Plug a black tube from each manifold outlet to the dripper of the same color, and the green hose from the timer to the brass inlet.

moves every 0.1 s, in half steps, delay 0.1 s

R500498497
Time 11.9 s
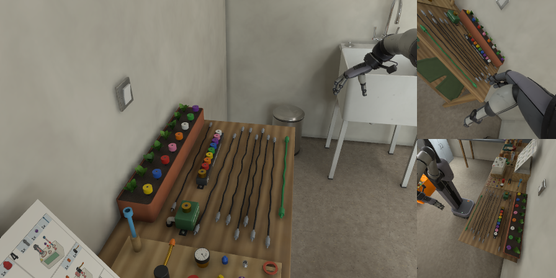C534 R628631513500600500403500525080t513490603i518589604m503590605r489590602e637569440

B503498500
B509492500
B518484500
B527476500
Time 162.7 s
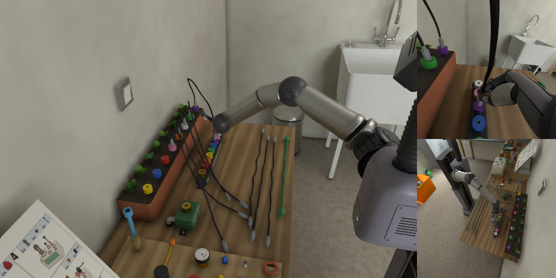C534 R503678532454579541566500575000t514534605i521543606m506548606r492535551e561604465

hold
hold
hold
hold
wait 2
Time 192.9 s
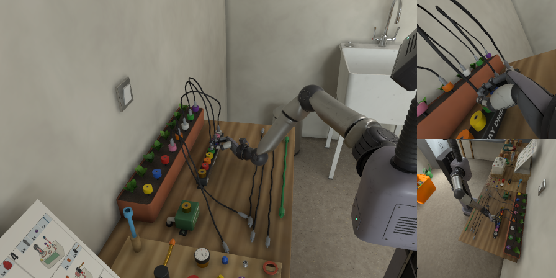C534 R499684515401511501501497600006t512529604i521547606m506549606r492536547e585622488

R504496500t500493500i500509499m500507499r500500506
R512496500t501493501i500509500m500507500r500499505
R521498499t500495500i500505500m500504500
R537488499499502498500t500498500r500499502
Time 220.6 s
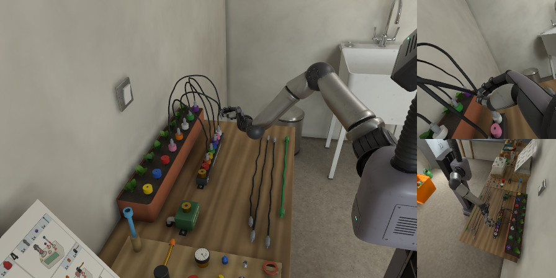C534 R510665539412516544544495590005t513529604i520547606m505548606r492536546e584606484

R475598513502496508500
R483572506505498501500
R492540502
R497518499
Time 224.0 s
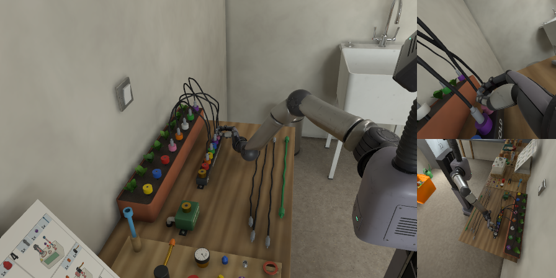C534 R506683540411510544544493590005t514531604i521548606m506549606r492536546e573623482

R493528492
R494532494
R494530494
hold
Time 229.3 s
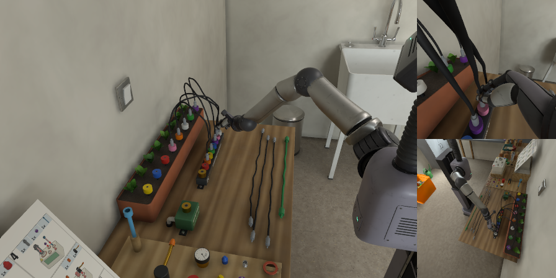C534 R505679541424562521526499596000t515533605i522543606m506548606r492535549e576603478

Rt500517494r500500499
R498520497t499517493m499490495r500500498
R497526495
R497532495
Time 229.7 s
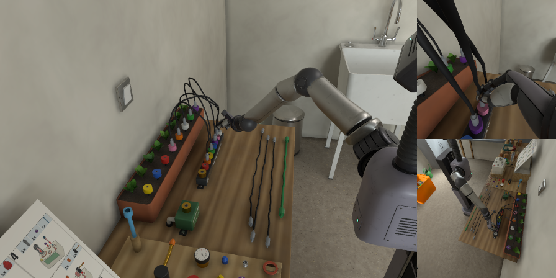C534 R505679541424562521526499596000t515533605i522542606m506548606r492536547e576603478

R495536496r499501500
R496538498
hold
R499530498
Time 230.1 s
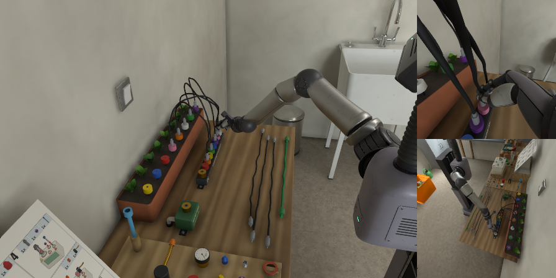C534 R505680541424562522527499596000t515533605i522542606m506549606r491536547e576604479

R499514498
R500510500
hold
R499510498
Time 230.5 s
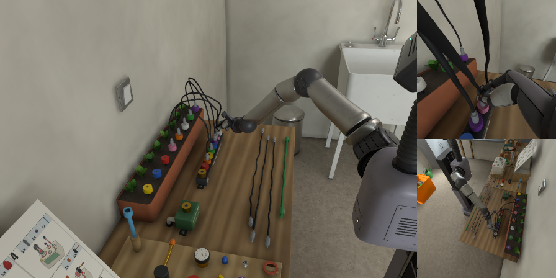C534 R505680541425562521526499596000t515533605i522542606m506549606r491536547e576603479

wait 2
R499510498
R500504500t499514495i496493497m499492497
R503498501t498503498i499502499m499498498r501498503
R504496502t498492499i499511500m500505499r501497506
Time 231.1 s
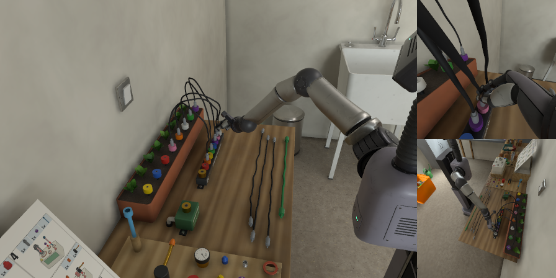C534 R505680540425562521526500597000t514533605i521542606m506549606r491536547e577603478

R505494501t498489499i500514500m500507499r501498506
R513488499t498489500m500508500r500500505
R524482493500502500500t499494500i499506500m500504500r500500503
R548478483497508502500t500498500
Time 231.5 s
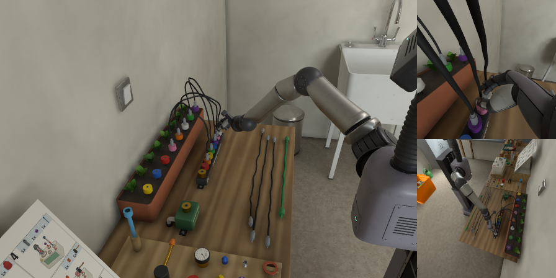C534 R507679541425563520526500596020t513523604i521556605m505556605r492534554e578601478

R571476471494518506500i499500500
R581478441491530508500
R576480409487542510500
R557484381484550508500
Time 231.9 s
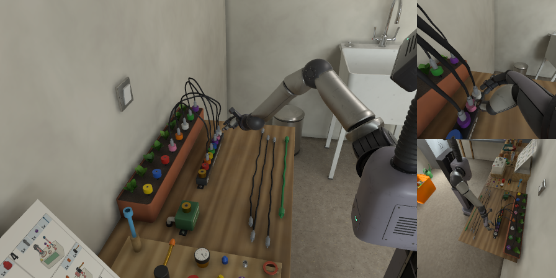C534 R517676535426561526537505593022t513522604i520556605m505556605r492534555e585592477

R537490365481554507500
R521496358479554504500
R511498353475554501500
R507500350472552496500
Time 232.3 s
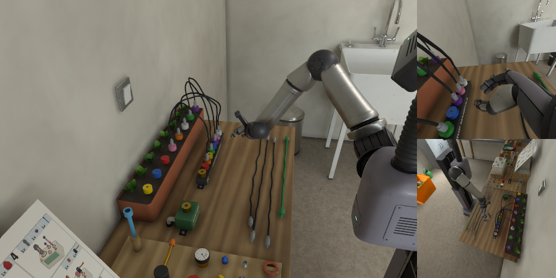C534 R523674514433562541562516577022t513522604i520556605m505556605r492534555e581585468

R506500349471550494500
R506500349469548491500
R504498350468548489500
R503498351467546488500
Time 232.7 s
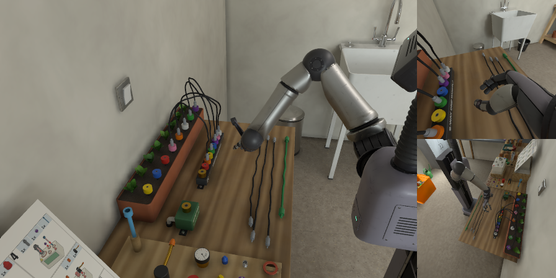C534 R525674491448571548581525553022t513522604i520556605m505556605r492534555e575583461

R501498352463544485500
R501498352462542483500
R502500354460540480500
R502506354459538478500
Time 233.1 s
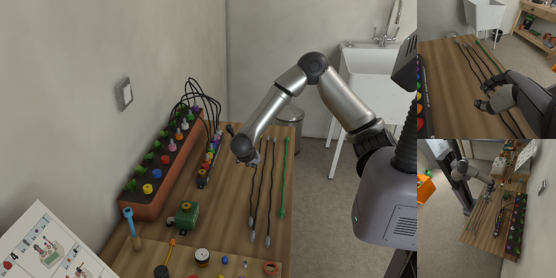C534 R526674467465583543593525525022t513522604i520556605m505556605r492534555e570585457

R501512356456536478500
R501522359455534476500
R502532365455530476500
R502540377456526478500
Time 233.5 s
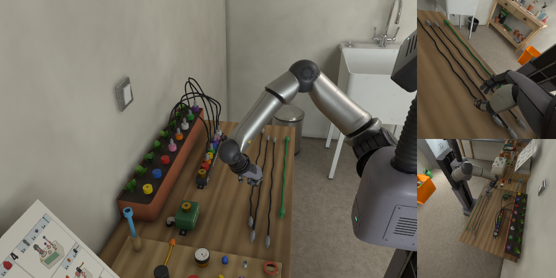C534 R527677444484595527599516501022t513522604i520556605m505556605r492534555e562591455

R502542391461520479500
R501538413468516482500
R501530436476510487500
R500518462484506493500
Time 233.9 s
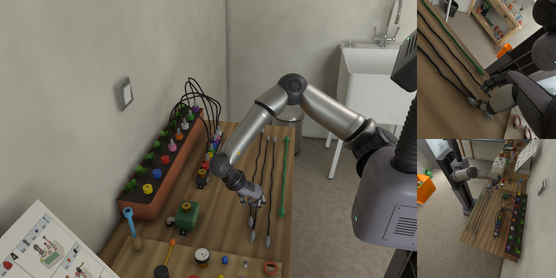C534 R527684426498600508599503487022t513522604i520556605m505556605r492534555e556600454

hold
hold
hold
hold
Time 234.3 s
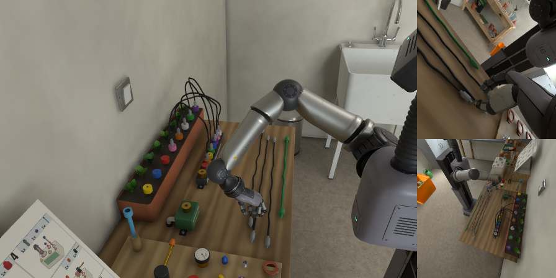C534 R527685423500600502599501486022t513522604i520556605m505556605r492534555e555601454

hold
hold
R502500499
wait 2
R501512506497500499500
R500526516495498499500
R501540525493498500500
R502548529493498500500
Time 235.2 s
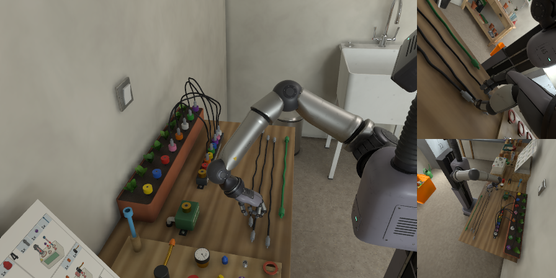C534 R528688424500600501599500486022t513522604i520556605m505556605r492534555e555604456

R502546522494498501500
R500538512
R497522502
R495510499
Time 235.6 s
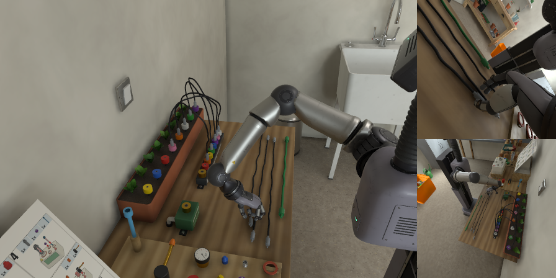C534 R528695428500600497599500487022t513522604i520556605m505556605r492534555e554608458

R492504498
R490502499
R493504500
R497506499
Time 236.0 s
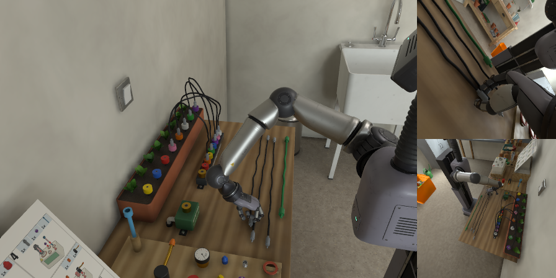C534 R526696428500600497599500487022t513522604i520556605m505557605r492534555e554609457

R503508498
R505510497
hold
R503510498m500500501
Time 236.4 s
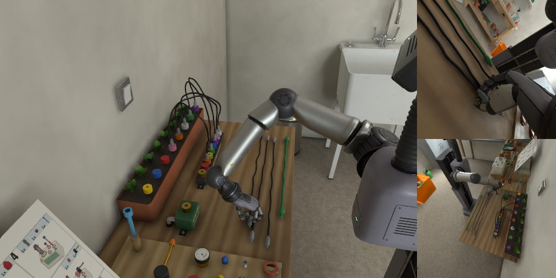C534 R526697428500600497599500487021t513522604i520555605m505555604r492534555e553609457

hold
Rm500502501
Ri500503501
Rm500503502
